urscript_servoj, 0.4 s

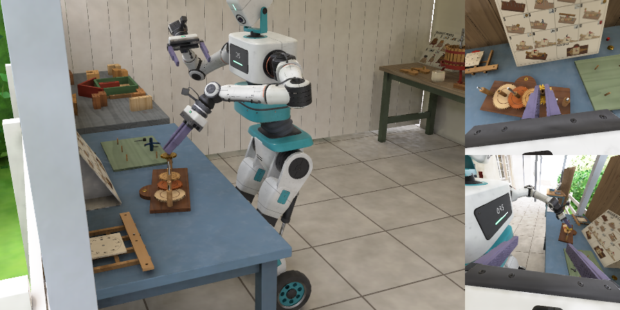R joints 34 53 4 129 -54 83 -22, 305 -124 335, -1 91 -41, 100 -1 -5, 128. L joints 78 75 -84 122 -132 58 58, 546 334 124, 69 0 -72, 0 -100 0, 13. Torso joints 347. Base. Camera 962 2072 784, -33 -87 -36, -93 36 -1
servoj([0.5876, 0.9309, 0.0624, 2.2576, -0.9346, 1.4534, -0.3776]) # right
rq_move(0) # right
servoj([1.3577, 1.3146, -1.4744, 2.1209, -2.3057, 1.0186, 1.0158]) # left
rq_move(229) # left
set_torso([0.347])
set_base([0.000, 0.000, 0.0000])

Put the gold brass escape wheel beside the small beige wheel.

servoj([1.3321, 1.3133, -1.4838, 2.1188, -2.3402, 0.9986, 1.0349]) # left
rq_move(255) # left
